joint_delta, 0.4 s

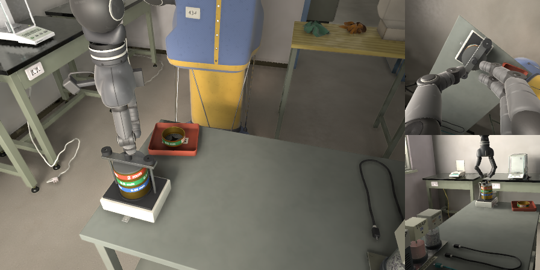R joints 134 0 -147 80 -40 52 -36, 893 6 207, 0 0 -100, -88 -47 0, 27, tips 0 -25 177, 15 24 178, -15 25 178. Torso joints 458. Base. Camera 1289 267 580, -75 -19 -63, -24 97 -1

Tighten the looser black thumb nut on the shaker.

R499488501492509505062501t500499500i500500500m500501500 B500500500
